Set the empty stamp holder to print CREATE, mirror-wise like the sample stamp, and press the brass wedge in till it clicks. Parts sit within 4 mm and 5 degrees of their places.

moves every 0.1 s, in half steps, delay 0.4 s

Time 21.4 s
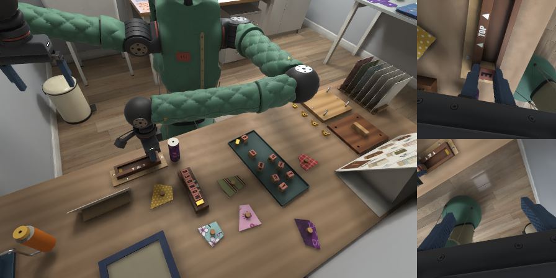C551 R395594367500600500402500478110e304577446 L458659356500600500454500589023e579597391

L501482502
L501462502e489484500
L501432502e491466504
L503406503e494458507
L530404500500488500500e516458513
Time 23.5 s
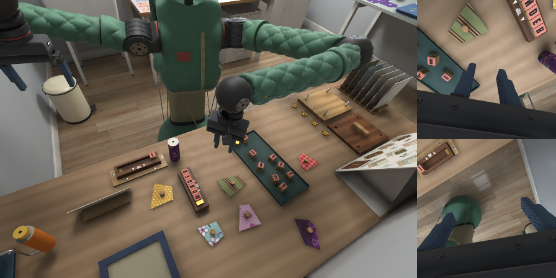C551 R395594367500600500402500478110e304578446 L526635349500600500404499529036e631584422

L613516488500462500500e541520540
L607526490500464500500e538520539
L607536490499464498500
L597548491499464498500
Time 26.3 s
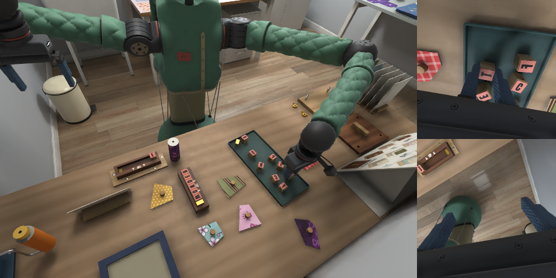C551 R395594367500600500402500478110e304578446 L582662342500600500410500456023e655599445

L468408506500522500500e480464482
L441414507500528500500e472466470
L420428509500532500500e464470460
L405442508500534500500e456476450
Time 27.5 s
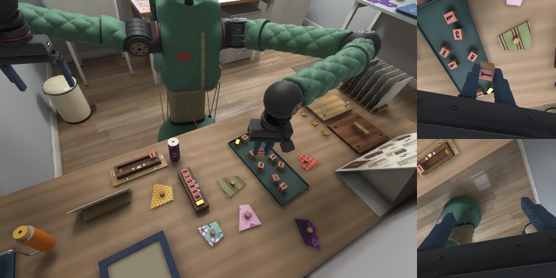C551 R395594367500600500402500478110e304578446 L543632345500600500400500507023e638583428

L389496512503534507500e430510443
L389498512504534509500e425514443
L389498512503534507500e424514445
L390498514503532507500e420516447
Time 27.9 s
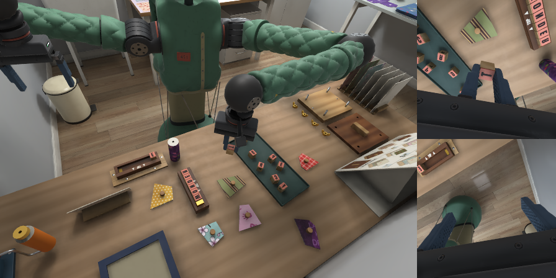C551 R395594367500600500402500478110e304577446 L519631347499600500405499531023e625582417

L388502514503534507500e414518447
L392508513505534507500e413524449
L392512513505534507500e409528451
L394520514505532507500e408532453
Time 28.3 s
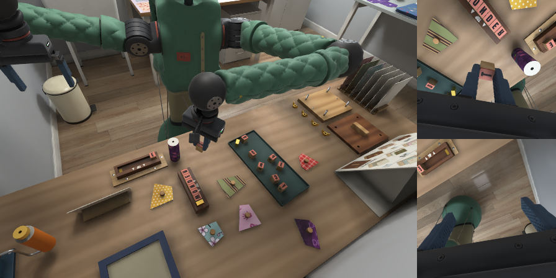C551 R395594367500600500402500478110e304577446 L495631349494600504416493553023e609583406

L396532513505534507500e407538456
L404544512505534507500e411544461
L419554511504530505500
L441562509503528503500
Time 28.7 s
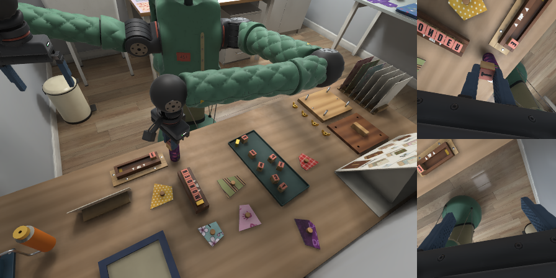C551 R395594367500600500402500478110e304577446 L471634351492599510432487572023e592587397

L468558506501522502500
L491546504
L499530503
L503520503
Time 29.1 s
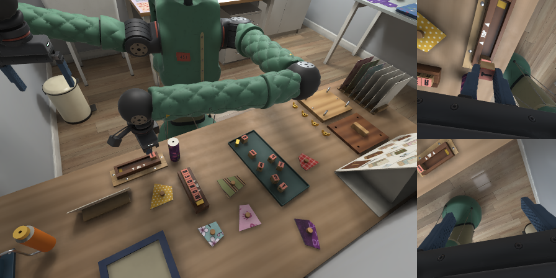C551 R395594367500600500402500478110e305577446 L454646352492598515451483585023e576596390

L501510504
hold
L501498502
hold
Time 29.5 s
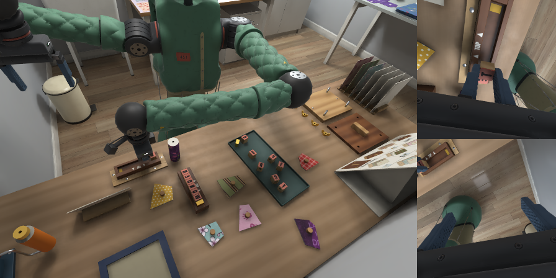C551 R395594367500600500402500478110e305577446 L452654353492598516455482587023e575601389

hold
L503498501
L503502503
L505504502e490504497
L505506502
L503504503
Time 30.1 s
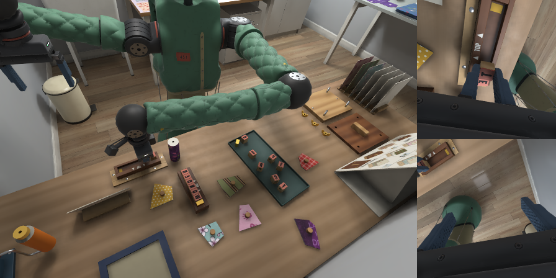C551 R395594367500600500402500478110e304577446 L452655353492598516455482587023e575602389

L503502503497502497500
L503500501492502495500
L501502504486500492500
L502502506482500492500
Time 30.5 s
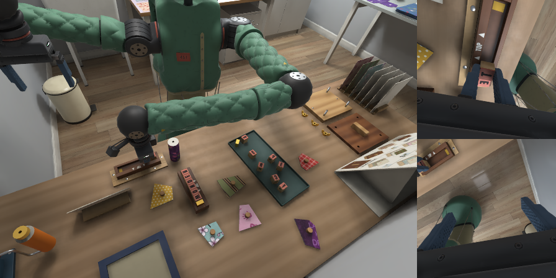C551 R395594367500600500402500478110e305577446 L453656353492598516455482587023e576602389

L502502506482500492500
L502504506485500493500
L504506505
L506504504
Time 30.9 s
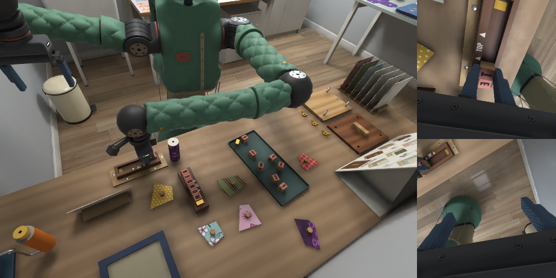C551 R395594367500600500402500478110e305577446 L453658353496600509454491589023e575599389

L505502502
hold
L501498504
hold
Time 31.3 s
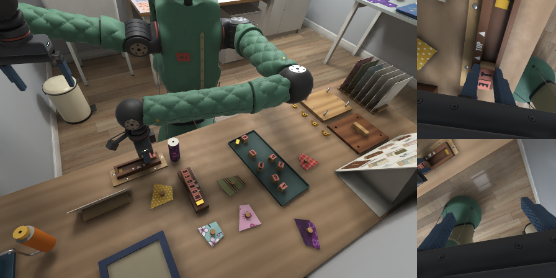C551 R395594367500600500402500478110e305577446 L453659354500600500454500589023e575597389

L501498502500500500510
L501498502500500500509
hold
hold
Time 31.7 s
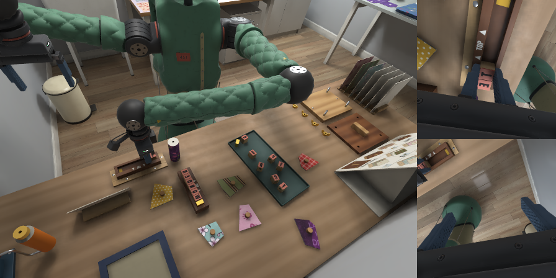C551 R395594367500600500402500478110e305577446 L454659354500600500454500589023e575597390

L501490504
L501476504
L505456502e499480503
L519432506500498500500e509468507
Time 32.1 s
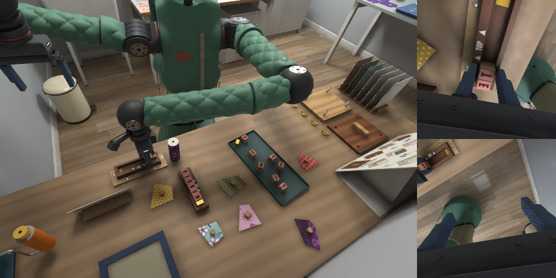C551 R395594367500600500402500478110e305577446 L453660354500600500455500589032e575597389

L539414513e526462514
L562418522500496500500e548466520
L578430526e563472525
L590444528500498500500e575484529
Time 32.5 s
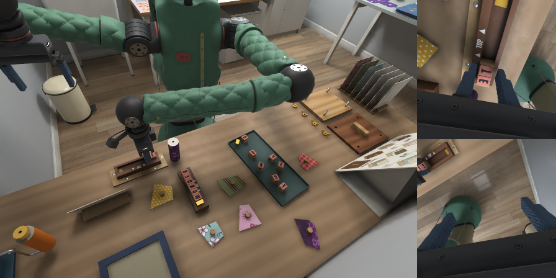C551 R395594367500600500402500478110e305577446 L454654354500600500454500589032e576592391

L593458531500498500500e576492531
L597466532e582494537
L597472532502498499500e581496540
L602480532502496499500e585504543
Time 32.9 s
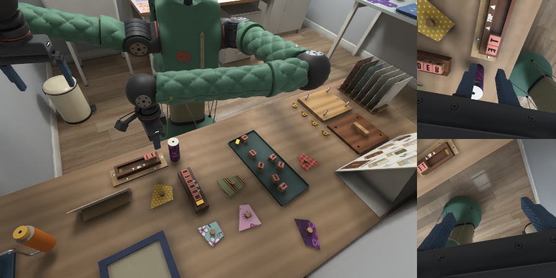C551 R395594367500600500402500478110e305577446 L468638358500600500452500588032e591585397

L600488533e583508546
L605496535500496500500e585514551
L603500534e582516555
L602506532e579520556
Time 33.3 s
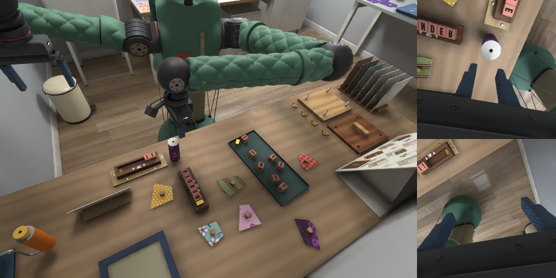C551 R395594367500600500402500478110e304577446 L488631365500600500451500587032e610583407

L600514533502498499500e577524559
L598522534502496499500
L599530531
L595540531499498498500
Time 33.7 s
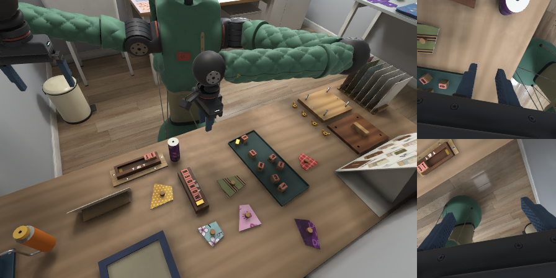C551 R395594367500600500402500478110e304577446 L510631372500600500449500586032e630585420

L588550529500498500500e559540561
L576564525500496500500e553540557
L558568519
L532556511
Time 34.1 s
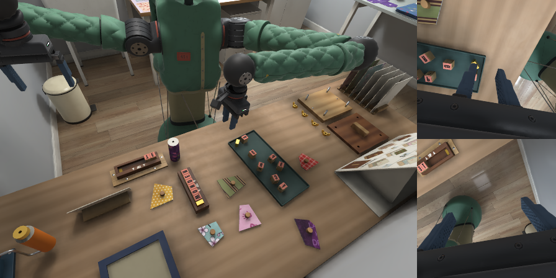C551 R395594367500600500402500478110e304577446 L531637378500600500447500585032e646592435

L513538506
L503518503
L503504503500498500500
hold
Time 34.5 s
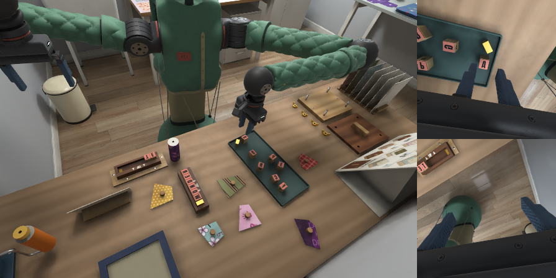C551 R395594367500600500402500478110e304578446 L545651383500600500446500584032e655599445

hold
L501512502
L501526502
L501534504
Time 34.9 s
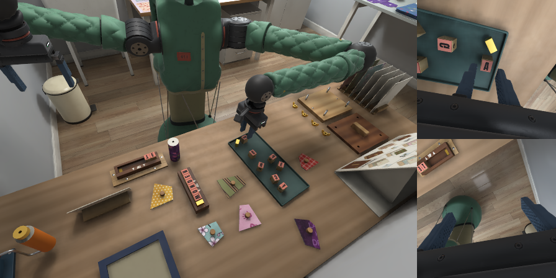C551 R395594367500600500402500478110e304578446 L546654383500600500445500584032e656601445

L503530501
L501518502
hold
hold
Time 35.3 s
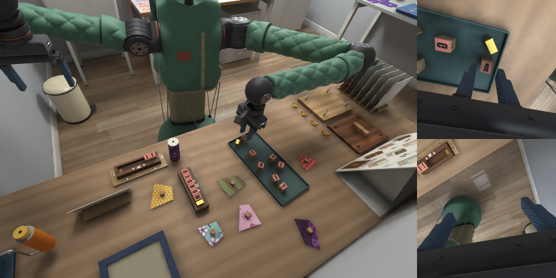C551 R395594367500600500402500478110e304578446 L546658383500600500445500584032e656604445

hold
L503498501500500500484
hold
hold
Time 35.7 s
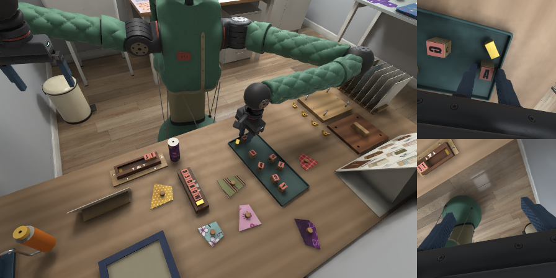C551 R395594367500600500402500478110e304578446 L546662383500600500445500584032e656605445

hold
L501496504500500500495
hold
L503496501
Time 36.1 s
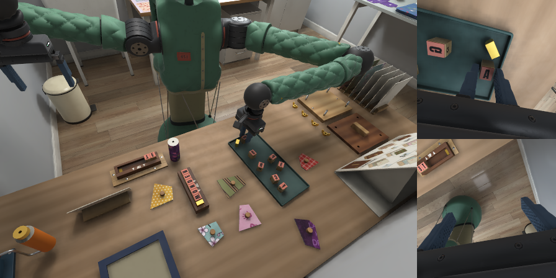C551 R395594367500600500402500478110e304578446 L546662383500600500445500584019e656605445

L506494500
L511494500e501496502
L515498499
L513500500
L507502502
hold
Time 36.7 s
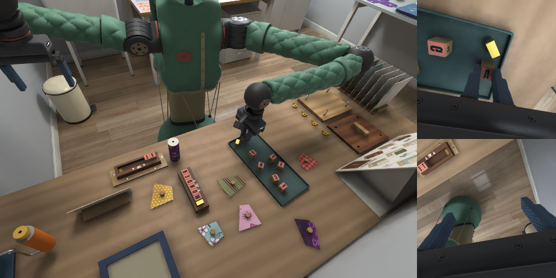C551 R395594367500600500402500478110e304578446 L547661383500600500445500584019e656604446

hold
hold
L501498502500500500514
hold
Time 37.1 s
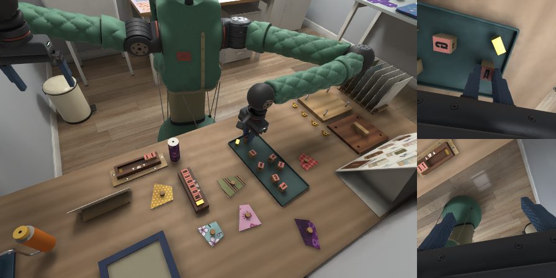C551 R395594367500600500402500478110e304578446 L548662383500600500445500584019e657604447

hold
hold
L501490502
L501478502
L501472502498510501500
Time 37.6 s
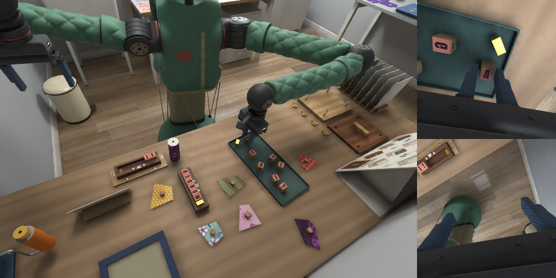C551 R395594367500600500402500478110e304578446 L548662382500600501445500584033e657604447

L501478502498530501500
L503486501500550500500
L503490501500566500500e493500492
L501492502500574500500e495502493
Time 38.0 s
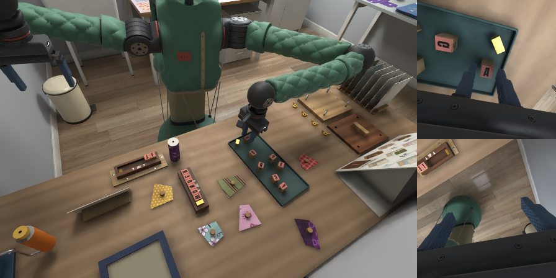C551 R395594367500600500402500478110e304578446 L548659382500600500447500585033e657603447

L501492504500576500500e495506493
L501492504500576500500e498510494
L501492502498576501500e499506496
L501492502500576500500e498506494
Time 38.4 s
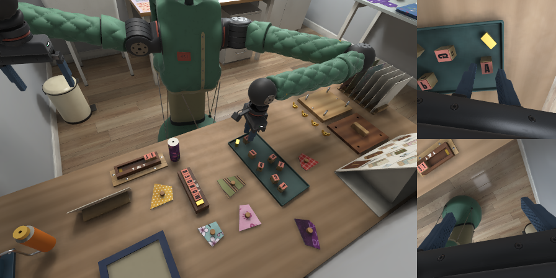C551 R395594367500600500402500478110e304578446 L548657382500600500489500599033e657603447

L501492502500576500500e498506494
L499492503500574500500e500508496
L500494504500574500500e498508494
L500496504500558500500
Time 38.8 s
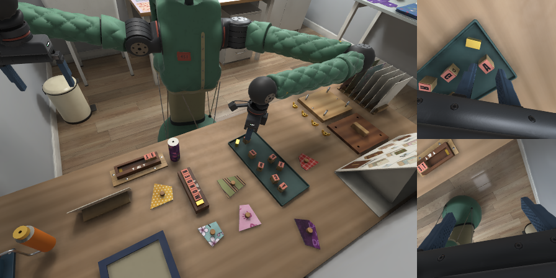C551 R395594367500600500402500478110e304578446 L548655382500600500544500590033e657604447

hold
L501496502500506500500
hold
hold
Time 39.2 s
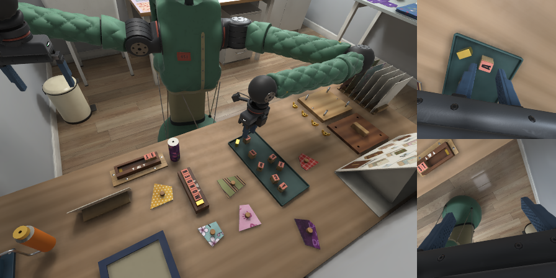C551 R395594367500600500402500478110e304578446 L548655383500600500582500557033e657605446

L503512501
L503528501498498501500
L501534502
L501530504
L501518504
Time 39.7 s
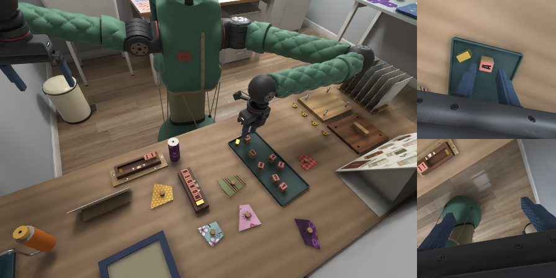C551 R395594367500600500402500478110e304578446 L548655383500600500583500555033e657605446

hold
L501498502
hold
L501498502500500500487
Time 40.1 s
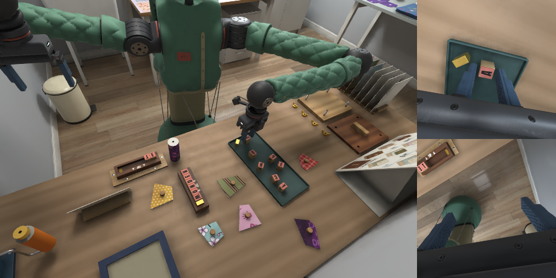C551 R395594367500600500402500478110e304578446 L548662383500600500583500556033e657609447

hold
hold
hold
L501494502
L501480502500500500495
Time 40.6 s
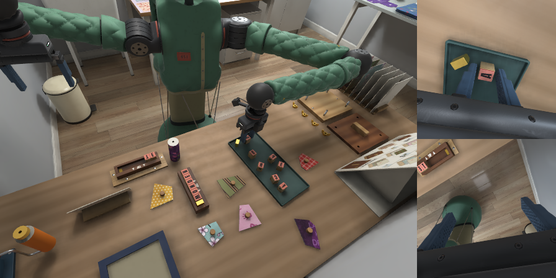C551 R395594367500600500402500478110e304578446 L548662383500600500583500556023e657609446

L501460502500498500500
L491432499500488500500e489466487
L476412494500478500500e478452474
L452410486500470500500e462448455
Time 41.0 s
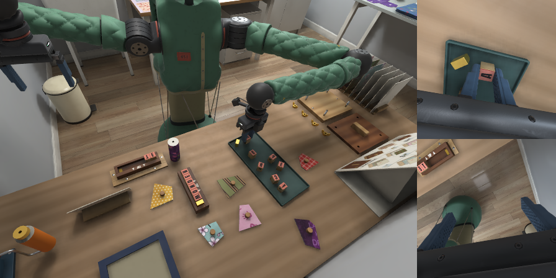C551 R395594367500600500402500478110e304578446 L548661383500600500583500556023e657608446

L430424479500466500500
L415440472500464500500
L408452471500462500500
L404462472500462500500e421462425
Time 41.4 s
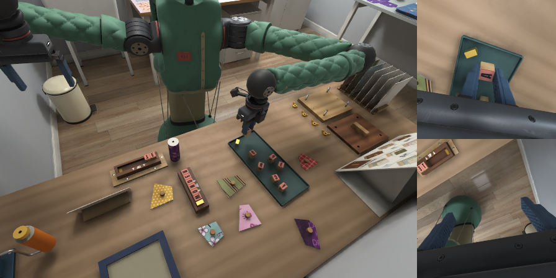C551 R395594367500600500402500478110e304578446 L543645381500600500574500567023e653599442

L401470471498462501500e415464427
L399476470498462501500e411472429
L396484468501462502500e406476431
L399490470503464501500
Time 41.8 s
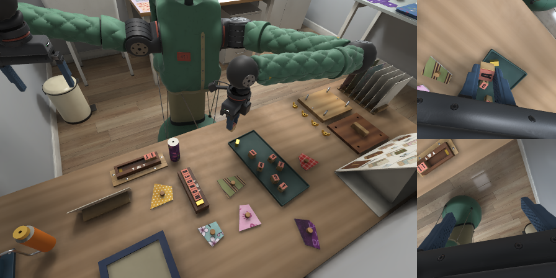C551 R395594367500600500402500478110e304578446 L523634374501600500553499585023e637590426

L396494468506462498500
L400498471508462499500
L400500471506464500500e397494447
L397506470507464502500e396496451
